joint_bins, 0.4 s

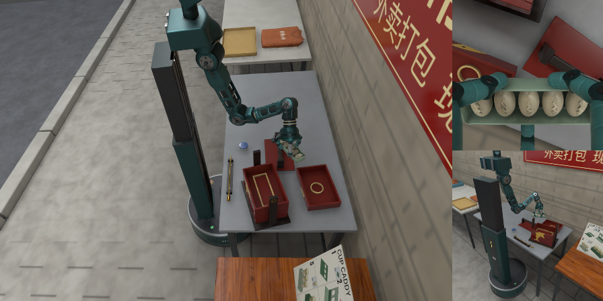R joints 20 13 108 -39 -104 -121, 408 -191 1006, 1 0 -100, 9 100 0, 63, tips 0 -35 151, 31 18 151, -43 25 152. Torso joints 825. Base. Camera 140 -1124 2121, -3 66 -75, 99 -7 -10

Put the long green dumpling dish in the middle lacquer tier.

128 127 130 128 127 128 84 128 128 128 128 128 128 128 128 128 128 183 125 105
